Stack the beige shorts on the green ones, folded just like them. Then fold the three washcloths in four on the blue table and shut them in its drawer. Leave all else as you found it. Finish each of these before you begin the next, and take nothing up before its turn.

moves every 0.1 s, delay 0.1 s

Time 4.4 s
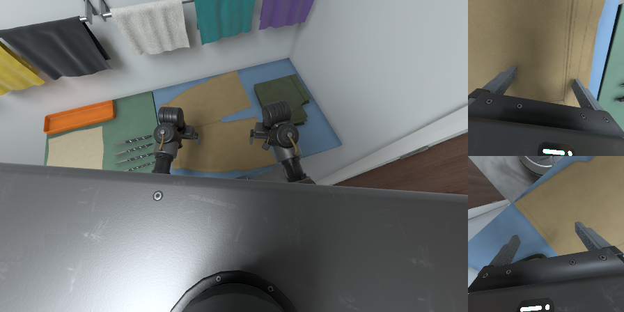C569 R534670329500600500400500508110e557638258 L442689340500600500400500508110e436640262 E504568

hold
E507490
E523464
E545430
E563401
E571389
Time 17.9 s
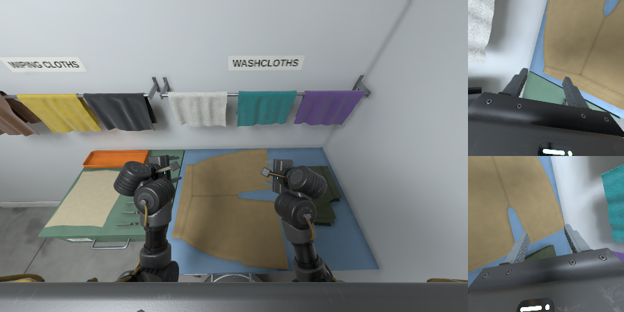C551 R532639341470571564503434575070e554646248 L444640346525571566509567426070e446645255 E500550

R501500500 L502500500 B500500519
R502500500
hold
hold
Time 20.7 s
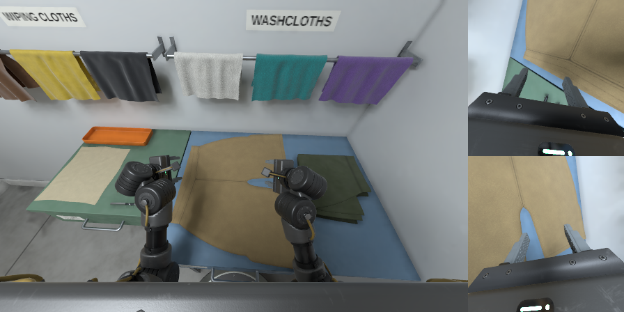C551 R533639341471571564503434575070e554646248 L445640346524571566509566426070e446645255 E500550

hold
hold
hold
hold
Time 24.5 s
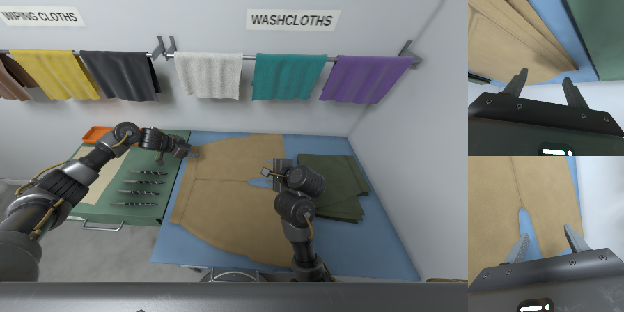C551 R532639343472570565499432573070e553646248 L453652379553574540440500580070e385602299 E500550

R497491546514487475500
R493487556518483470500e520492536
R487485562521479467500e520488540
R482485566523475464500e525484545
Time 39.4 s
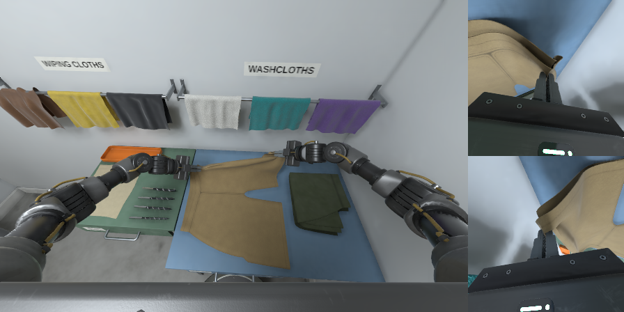C551 R552664384450567555487557419004e617605293 L457680373564567538511443582003e388610294 E500550

hold
hold
hold
hold
hold
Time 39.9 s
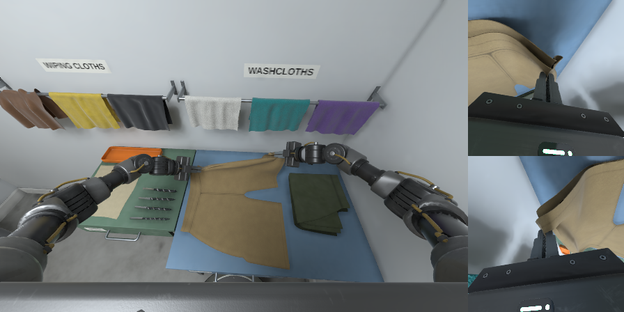C551 R553665384450567555487557419004e617605293 L457682373564567538511443582003e389611294 E500550

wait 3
Re498502498
Re494509495
Re490516492
Re488520491
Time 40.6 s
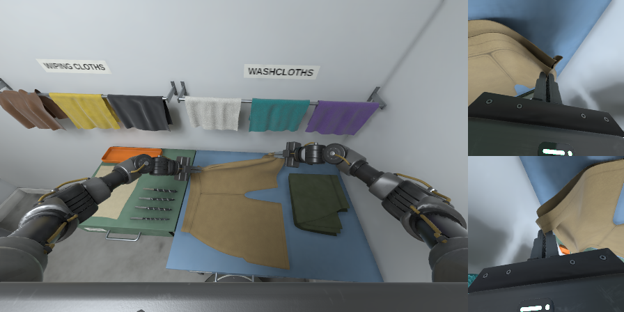C551 R552666384450567555487557419004e616606292 L457682373564567538511443582003e389611294 E500550

R501499501e486521492
Re485520492
Re483519493
Re482518493
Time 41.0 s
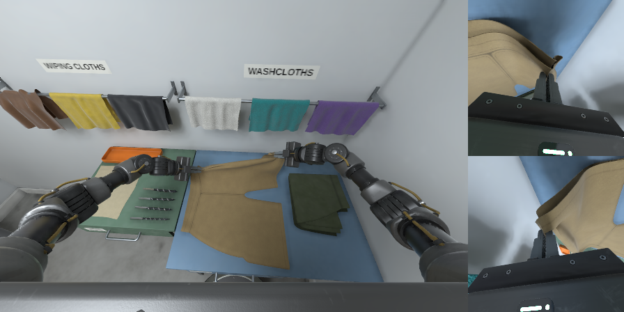C551 R552666384450567555487557419004e611614289 L457682373564567538511443582003e389611294 E500550

Re483516494
hold
hold
R502499500
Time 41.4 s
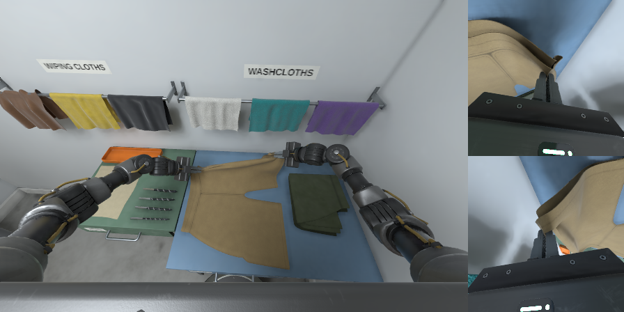C551 R552666384450567555487557419004e605620287 L457682373564567538511443582003e389611294 E500550

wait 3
Re494505499
Re487510497
Re481514496
Re479514497
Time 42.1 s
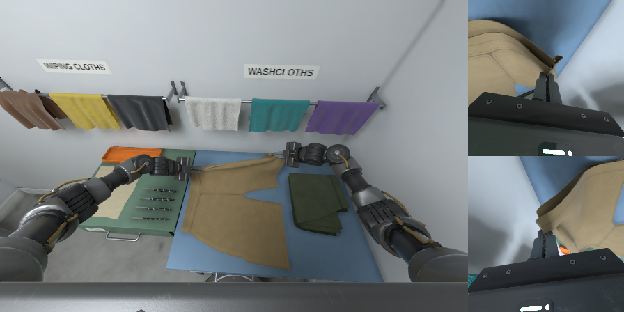C551 R552666384449567555487557419004e603622286 L457682373564567538511443582003e389611294 E500550

Re477513497
Re477511498
hold
hold
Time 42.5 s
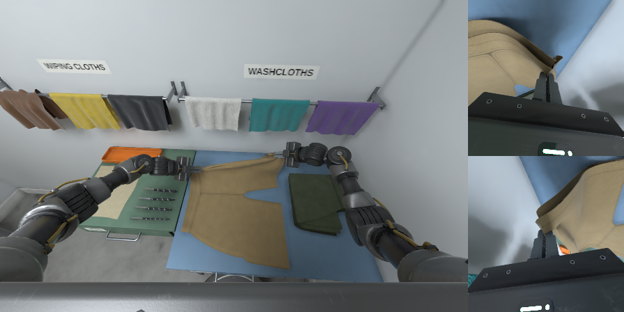C551 R552666384449567555487557419004e595626285 L457682373564567538511443582003e389611294 E500550

hold
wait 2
R501498499 L497499500
R501496494501499498500 L497498497502502502500
R501493488503496496500 L497496492504504503500
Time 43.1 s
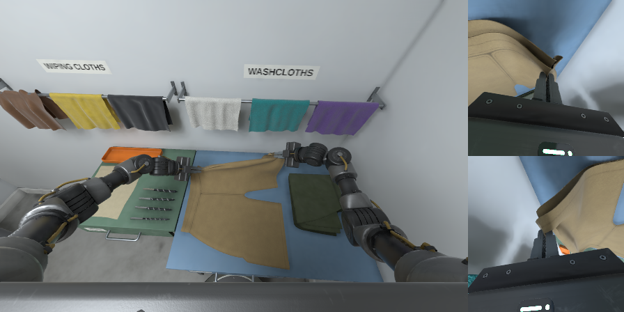C551 R552666384450567555487557419004e593627285 L457682373564567538511443582003e389611294 E500550

R501489479505493494500e508508485 L497493487508508504500
R500487472507491493500 L496492483510510505500
R500488467507490493500 L496492481511512505500
R499489467507489493500 L496492481512513505500
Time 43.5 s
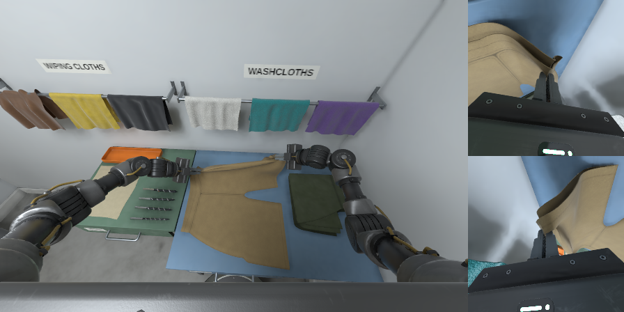C551 R552663377450567555496561421004e596629280 L456680368565566538520438576003e385610291 E500550

R500491468508489493500 L497493482512513505500
R500492469508489493500 L497494483512513505500
R500493469508488493500 L497496483512512505500
R500493469508488493500 L497496482512512505500
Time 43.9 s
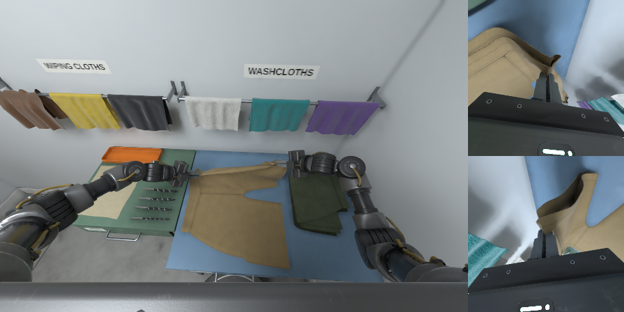C551 R552660366448566554512568428004e601632271 L456678362567565537535429561003e379608287 E500550

R500495469508489493500e511504477 L496497483512512505500
R499496469508489493500 L496497484512513505500
R499497470508489493500 L497498484512513505500
R500498471509489494500 L497499485512513504500
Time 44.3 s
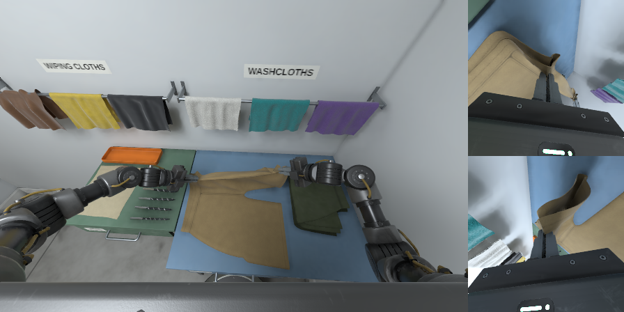C551 R551658354446566553528573437004e605633263 L455677355569563535548423543003e374607284 E500550

R500500470509489494500 L497500484512512504500
R500501470509489494500 L497501485512512504500
R499502470509489494500 L497501485512513504500
R499504471509489494500 L497503486512513504500
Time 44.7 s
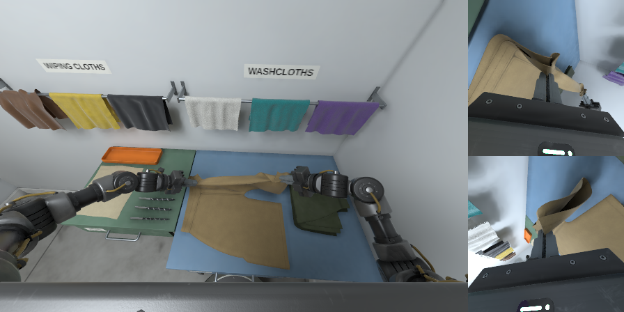C551 R550658343444564552542576451004e610634253 L455677350572561533557421522003e371606281 E500550

R500505472509489494500e505502471 L497503486512513504500
R500506472509489495500e503502470 L498504486512512503500
R500507471509489495500 L498505486512513503500
R499508473509490495500 L498505487512512503500
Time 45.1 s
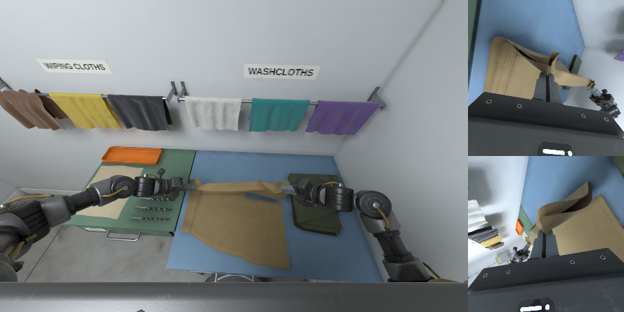C551 R550660333441563551553578466004e612635243 L455678344574560530563422501003e370605279 E500550

R500505482507493497500 L498503492508508502500
R500502492
L499500500501501500500
hold
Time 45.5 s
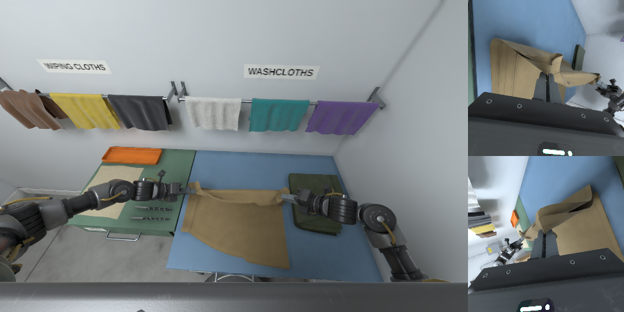C551 R550662326438561550559578478004e612635235 L454680341576558528563424485003e369605279 E500550

hold
L499499500
hold
hold
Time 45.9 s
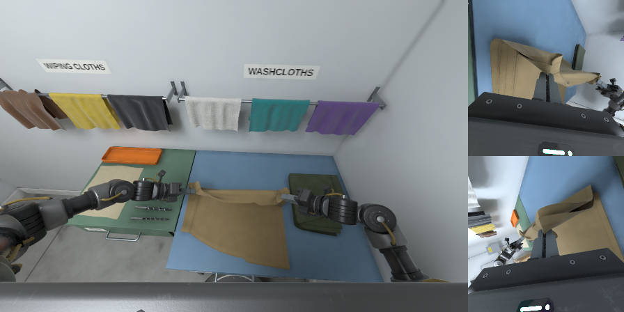C551 R550662325438561550559578478004e612635234 L454680341576558528563424485003e369605278 E500550

hold
hold
hold
R500500499500500499500
hold
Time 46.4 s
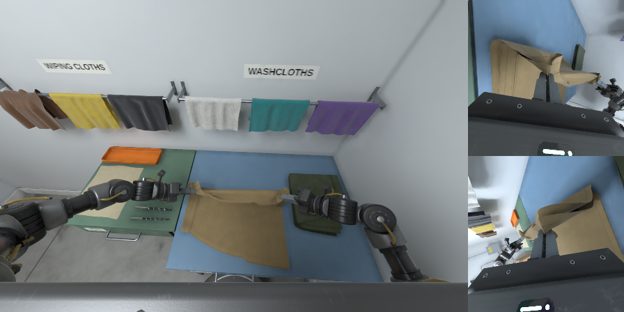C551 R550662325438561550559578478004e612635234 L454680341576558528563424485003e369605278 E500550

hold
R501499500
hold
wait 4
R500504490504496499500 L499502495505504501500
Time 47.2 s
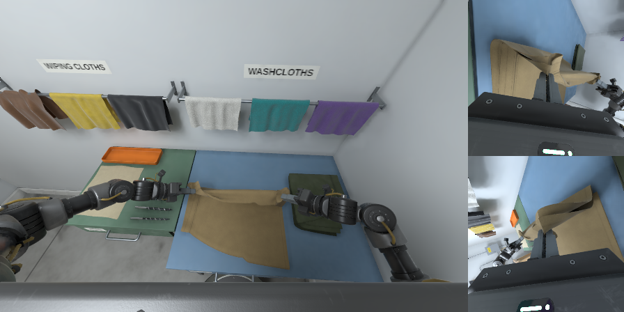C551 R550662325439561550559577478004e613635235 L454680341576558528563424485003e369605278 E500550

R500508480507492497500 L499505490509509502500
R500511473509490496500 L499507486512512503500
R499511473510490495500 L499507486512513503500
R499512474511490495500 L499507487513512502500
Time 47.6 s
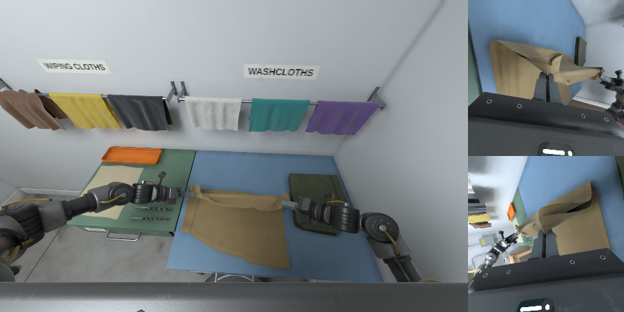C551 R549665318436559549564577490004e613635228 L454681337578557526563428470003e368605278 E500550

R499513475511489496500 L498507488513512502500
R500514477511489496500 L498508488513512502500
R500514478510489496500 L499508488512512502500
R499515478511489496500e497498479 L499508489513512502500
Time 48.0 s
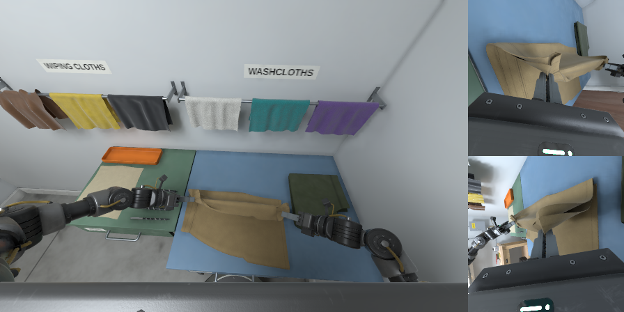C551 R549670309433556548568573510004e613633218 L453684333580555522558437449003e368605277 E500550

R499516478511489496500e496498480 L499508489513512502500
R499518478511489496500 L499508489513512502500
R499520478511489496500 L499509489513511501500
R500522479512489496500 L500510489513511501500
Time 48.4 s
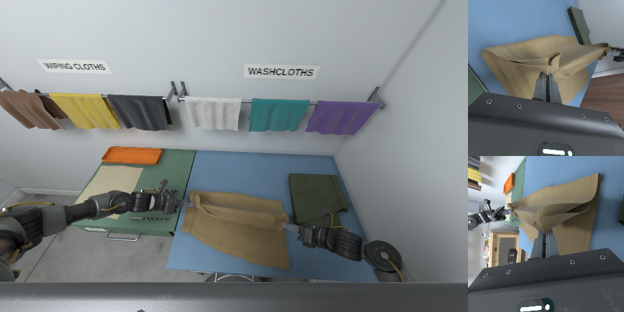C551 R548677301429554545569566530004e612632211 L453687329582554519550448430003e368606277 E500550

R500524480512488497500 L500511489513511501490
R500526481512488497500 L499511490513511501500
R500528483512488497500 L499511491513511501500
R500524487510491497500 L499510493511509501500
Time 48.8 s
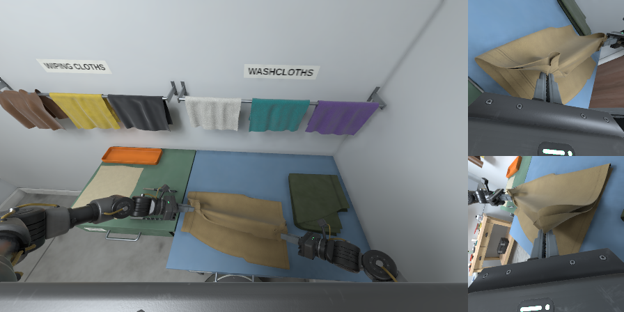C551 R548686294424550542565557550004e612631208 L453692325584551516539462416003e370607277 E500550

R500519491508493498500 L499507495508507501500
R500510495 L499504497505503501500
hold
R501500499
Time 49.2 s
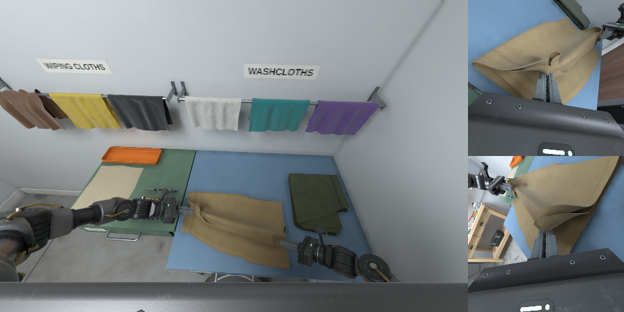C551 R548693291422548540562551560004e612632208 L453694323585551514533471410003e371608277 E500550

hold
L500500500
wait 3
R500499498502499499500 L499499499501502500500
R500498496503498499500 L499499497503504500500
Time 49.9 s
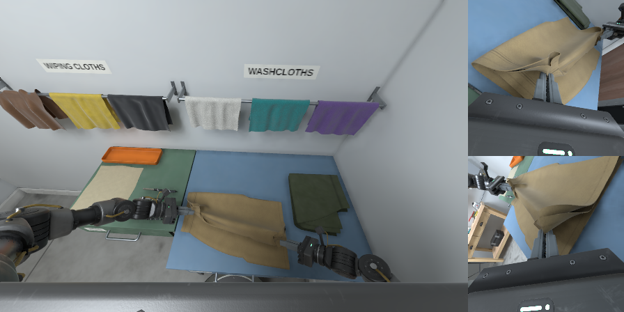C551 R548693291422548540562551560004e612632208 L453694323585551514533471410003e371608277 E500550

R500498493505496498500 L499498495506506501500
R501498492506495498500 L499499493509507501500
R501498490508495497500 L498498493510508501500
R501498490508495497500 L498499493510509500500
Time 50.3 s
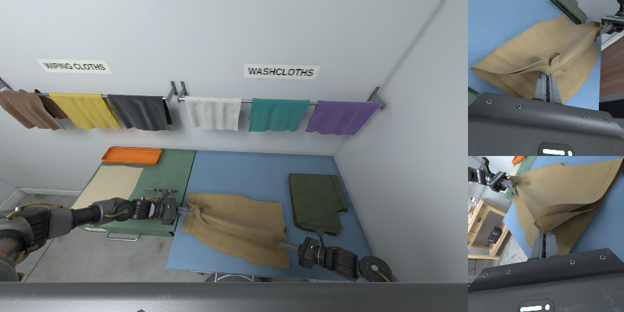C551 R548692289421547540560546565004e613631207 L453694321585551512527477406003e370608278 E500550

R501499490508495497500 L498499494510509500500
R501500491507495497500e501497494 L499499494510508500500
R501501492507495497500 L499500494509508501500
R500502492508495497500 L498501493510508501500
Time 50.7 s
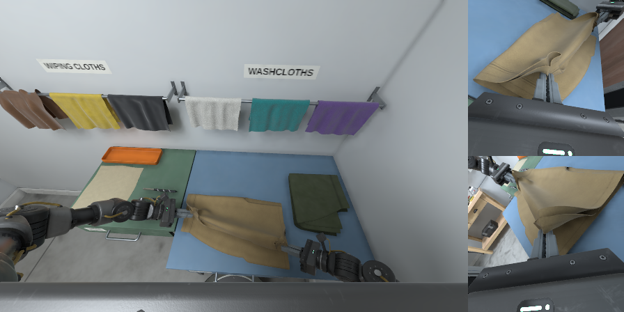C551 R548692285421546539557537573004e614629205 L452693319587549509516490402003e370607278 E500550

R501505492508495498500 L498504494510508500500
R501508492508495498500 L498506494510508499500
R501509495506496498500 L499506496508506499500
R501508497505497498500 L499505497506504500500
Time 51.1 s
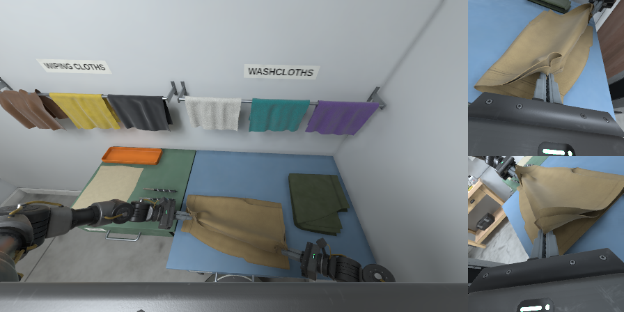C551 R548693282419545539553527580004e614629204 L452695317587548506506502400003e371607279 E500550

hold
hold
R501500499 L499500500501501500500
hold
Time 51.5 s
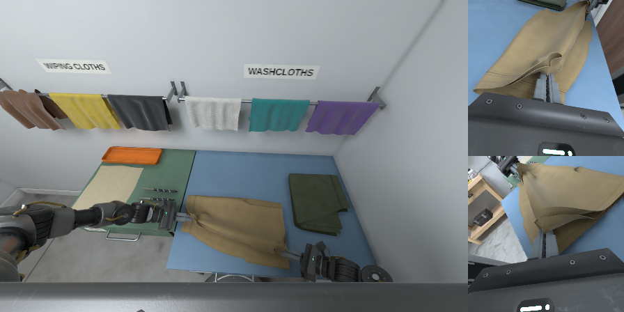C551 R548695281419544538552523582004e614629204 L452696316588548505502507400003e371608279 E500550

hold
hold
hold
hold
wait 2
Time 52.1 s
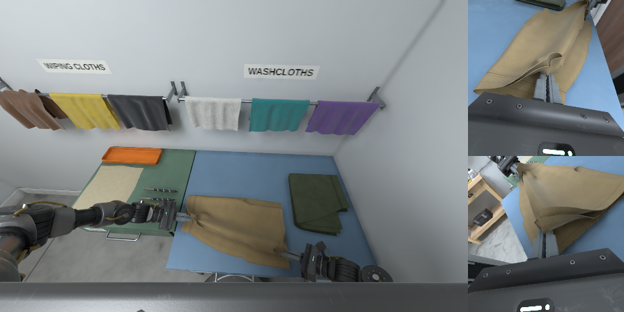C551 R548695281419544538552523582004e614629204 L452696316588548505501508400003e372608279 E500550

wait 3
R500500502 L500500502
R501500506 L500500505
R501500510500499499500 L500500509
R502501513 L500500512
R501502514501499498500 L500501513
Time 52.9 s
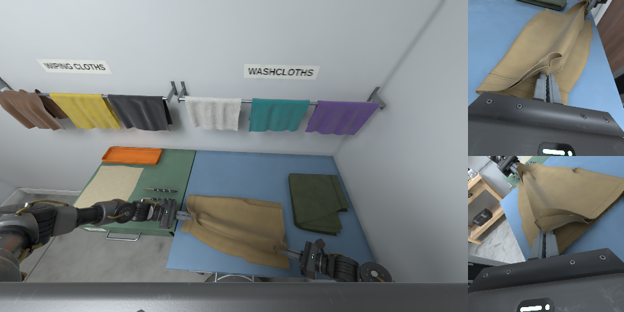C551 R548696284419545538551523583004e614629206 L452696318588547505501508400003e372608280 E500550

R502503515501499497500 L500503513500499501500
R502505513501499496500 L499506512499499502500
R503508511500499495500 L498508510498499502500
R502509507500499495500 L499509508498499502500
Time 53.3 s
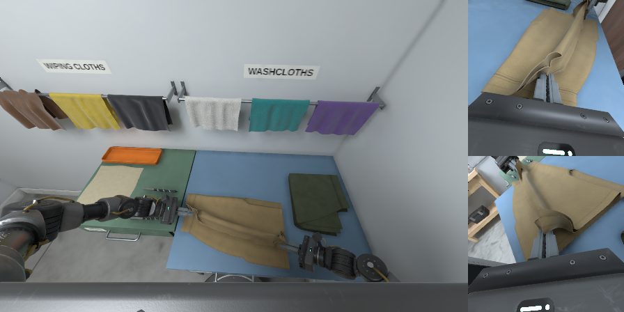C551 R549697289420547537551520584004e615631211 L452698323587549505502507400003e375609283 E500550

R502508505 L499508505498499502500
L498505503499499502500
R501502500500500499500
hold
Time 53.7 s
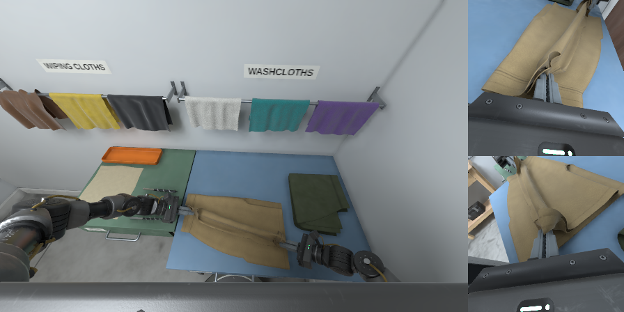C551 R549700291422550537551519584004e614632214 L452700324586550505503505400003e378610284 E500550

L499500500
hold
R500500496501500499500 L499500497
R500500490502499499500e506494494 L499500490499499500500
R500500483e509491490 L498500484
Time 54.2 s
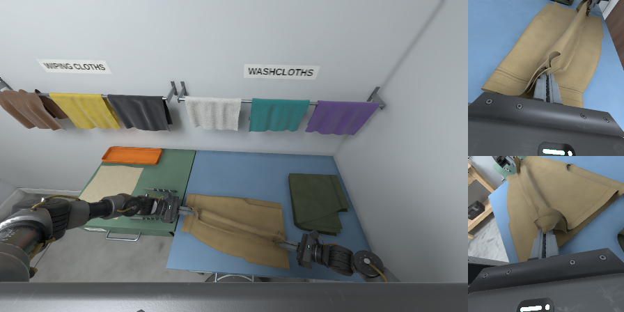C551 R549700291422551537551518584004e614632213 L452700324586551505503505400003e378610284 E500550

R500499480502498499500 L498499481499499500500
R500499484 L498499485
R500500491 L499500491
hold
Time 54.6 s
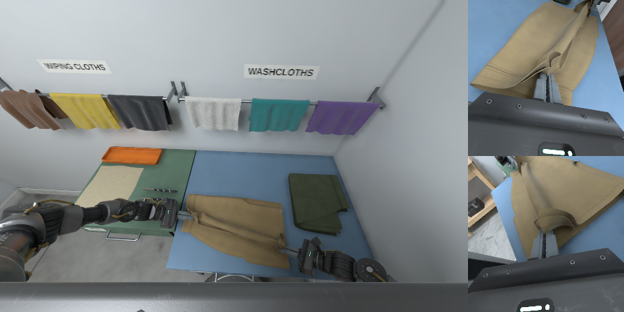C551 R549700285422551536550515585004e617629210 L451701318586551505504503400003e375610281 E500550

R501500499
hold
R501499499501500500510 L499499500500500500510
R501500499501500500505 L499499499500500500506
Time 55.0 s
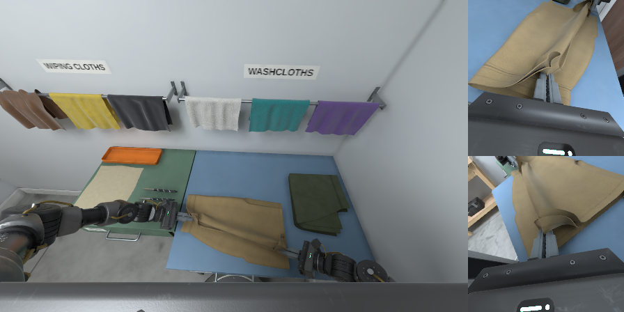C551 R549700284422551536550516585004e617629209 L451701317586551505504503400003e374610280 E500550

R501500499500500500519 L499499499500500500519
R501500498
R500500498500500500533 L501500498499500500529
R500500497 L500500498
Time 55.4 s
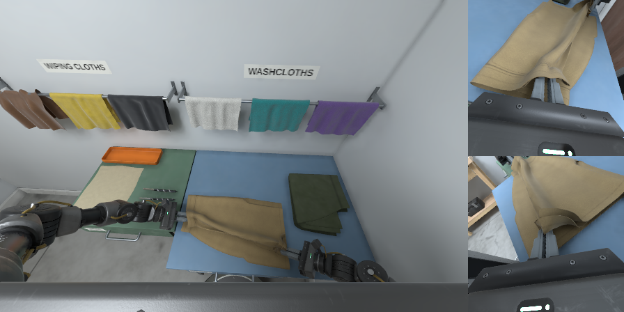C551 R549700284422551537550515585004e617629209 L451700317586551505504503400010e374609280 E500550

R500499496500500500536 L499500497499500500527
R501499495 L498500496
R503500494500500500514 L498500495500499500507
R506499490 L494499492499499500500
